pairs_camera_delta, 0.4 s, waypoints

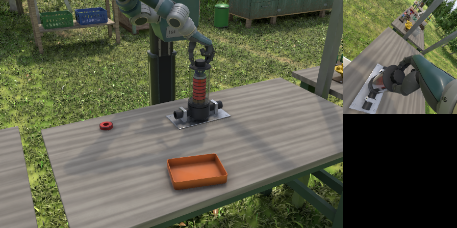R 119 -219 1418, 2 88 47, 92 -20 34, 48, tips 15 15 124, 24 78 125, 7 79 125, -10 40 66, -21 39 59. Base. Camera 738, -1 -88 -47

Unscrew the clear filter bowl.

position x=+0 y=+0 z=+0 rotation rx=+0.1 ry=-3.2 rz=-1.8 grip=-12 thumb thumb_x=+0 thumb_y=+6 thumb_z=+0 index index_x=+0 index_y=-7 index_z=+0 middle middle_x=+0 middle_y=-8 middle_z=+0 ring ring_x=+0 ring_y=+0 ring_z=+0 little little_x=+0 little_y=+0 little_z=+0 | base forward=+0 left=+0 turn_left=+0.0
